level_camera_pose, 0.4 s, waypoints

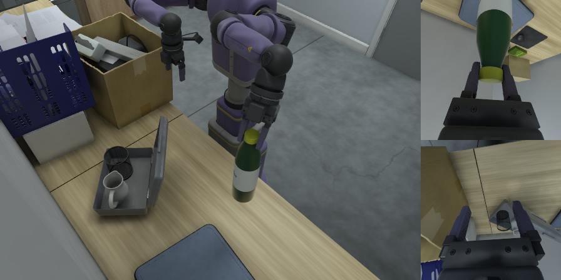R -116 693 910, 0 100 0, 66 0 -75, 68. L 92 547 476, -24 87 -43, 87 0 -49, 34. Camera 971, 0 75 66, 100 -1 0
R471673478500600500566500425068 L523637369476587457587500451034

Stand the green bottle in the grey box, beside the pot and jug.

L491623384465587464571499429023
